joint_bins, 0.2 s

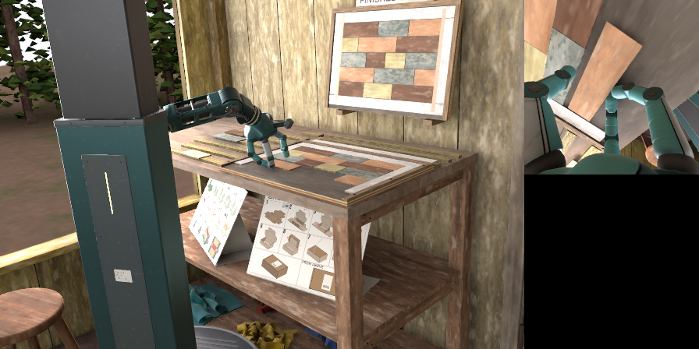R joints 64 -16 116 32 -54 140, 277 -249 22, 22 -14 -97, -82 51 -26, 40, tips 0 -67 152, 8 4 145, -8 4 145. Torso joints 719. Base. Camera -1157 -704 452, 91 31 -29, 30 -95 -8

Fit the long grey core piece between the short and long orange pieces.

123 131 126 124 130 134 68 128 128 128 128 128 128 128 128 128 128 128 128 128
